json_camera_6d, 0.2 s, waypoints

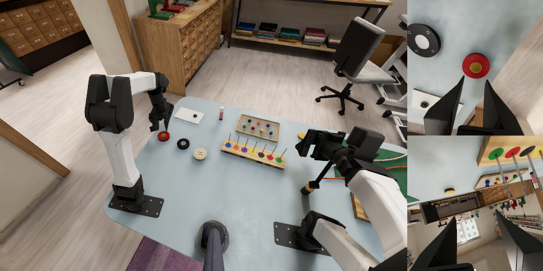R 397 48 632, -2 -37 93, -99 -8 -6, 75. L -198 -33 787, 2 57 82, -99 -12 10, 40. Camera 640, 0 -64 -77
{"right": {"position": [0.397, 0.048, 0.632], "rotation": [-0.098, 0.926, 0.365, -0.995, -0.083, -0.058], "gripper": 0.075}, "left": {"position": [-0.198, -0.033, 0.787], "rotation": [-0.156, 0.812, -0.562, -0.988, -0.118, 0.104], "gripper": 0.040}}

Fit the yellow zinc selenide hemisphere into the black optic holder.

{"right": {"position": [0.397, 0.048, 0.632], "rotation": [-0.098, 0.926, 0.365, -0.995, -0.083, -0.058], "gripper": 0.075}, "left": {"position": [-0.199, -0.013, 0.804], "rotation": [-0.162, 0.799, -0.580, -0.987, -0.121, 0.109], "gripper": 0.040}}
